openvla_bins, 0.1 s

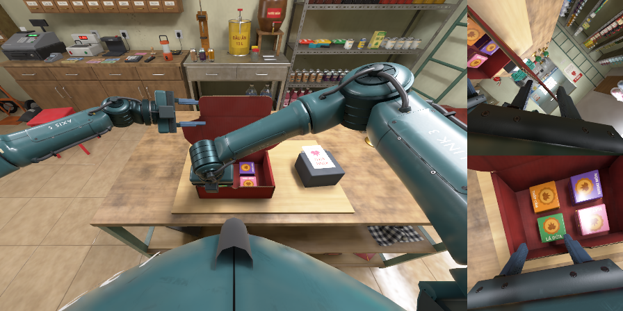R -57 92 519, 0 42 91, 100 0 0, 72. L -100 -128 486, 93 -8 36, 0 -98 -21, 48. Base. Head 0 46. Camera 516, 0 -69 -72

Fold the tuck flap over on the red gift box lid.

128 128 128 128 128 128 167 129 129 126 154 126 138 112 128 128 128 128 128
